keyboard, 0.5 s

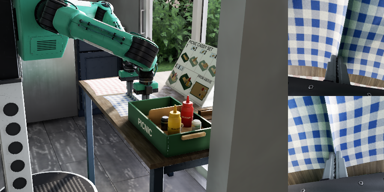R 13 608 1580, 0 100 1, 93 0 38, 2. L -71 608 1791, -1 100 1, -93 0 -37, 2. Base. Camera 630, 0 33 94, 100 -1 0

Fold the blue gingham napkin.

R> d36 r81 w12 x1 L> d35 r81 w15
